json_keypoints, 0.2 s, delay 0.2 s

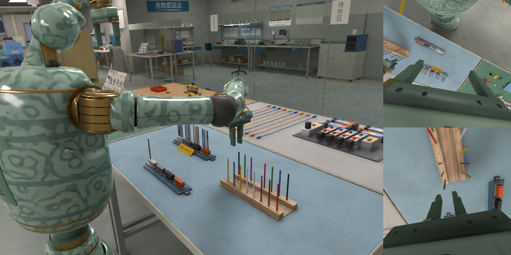R 581 -307 970, 0 -1 -100, -97 23 0, 26. L 333 103 1369, 0 0 -100, 0 100 0, 110. Base. Camera -286 -863 1405, 70 63 -34, 66 -75 -6
{"right": {"points": [581.0, -305.6, 1090.3, 603.0, -311.9, 970.3, 558.6, -301.3, 970.3]}, "left": {"points": [332.4, 103.5, 1488.8, 332.7, 168.2, 1368.6, 332.8, 38.2, 1368.9]}, "base": [0.0, 0.0, 0.000]}

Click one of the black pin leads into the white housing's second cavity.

{"right": {"points": [584.3, -314.6, 1065.1, 606.5, -321.4, 945.2, 562.1, -310.8, 945.0]}, "left": {"points": [332.5, 103.7, 1488.6, 332.7, 168.4, 1368.5, 332.9, 38.4, 1368.8]}, "base": [-0.1, -0.2, 0.000]}
